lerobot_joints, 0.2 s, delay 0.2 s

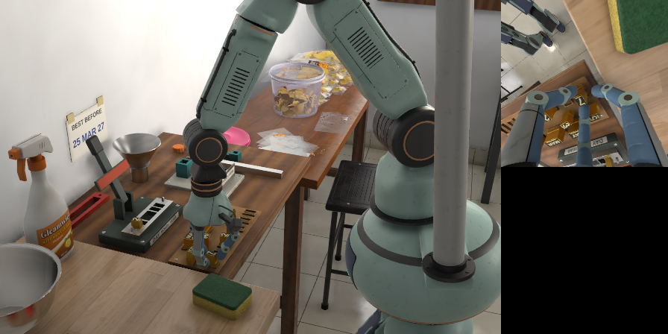R joints -20 23 125 -5 25 6, 353 137 37, -1 0 -100, 95 32 -1, 26, tips 0 -21 146, 18 10 147, -19 10 147. Torso joints 285. Base. Camera 105 1131 764, 15 -88 -46, -99 -17 0
{"j1.pos": -20.1, "j2.pos": 23.5, "j3.pos": 124.8, "j4.pos": -5.4, "j5.pos": 25.5, "j6.pos": 6.5, "grip.pos": 19, "thumb_x.pos": 0.0, "thumb_y.pos": -21.3, "thumb_z.pos": 146.3, "index_x.pos": 18.4, "index_y.pos": 10.5, "index_z.pos": 146.6, "middle_x.pos": -18.5, "middle_y.pos": 10.3, "middle_z.pos": 146.5, "t1.pos": 285.4, "forward.pos": 0.0, "left.pos": 0.0, "turn_left.pos": 0.0}

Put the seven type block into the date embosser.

{"j1.pos": -20.1, "j2.pos": 23.9, "j3.pos": 124.8, "j4.pos": -5.5, "j5.pos": 25.0, "j6.pos": 6.6, "grip.pos": 0, "thumb_x.pos": 0.0, "thumb_y.pos": -11.7, "thumb_z.pos": 142.6, "index_x.pos": 5.5, "index_y.pos": 3.7, "index_z.pos": 140.8, "middle_x.pos": -5.4, "middle_y.pos": 2.1, "middle_z.pos": 140.1, "t1.pos": 285.3, "forward.pos": 0.1, "left.pos": 0.0, "turn_left.pos": 0.0}
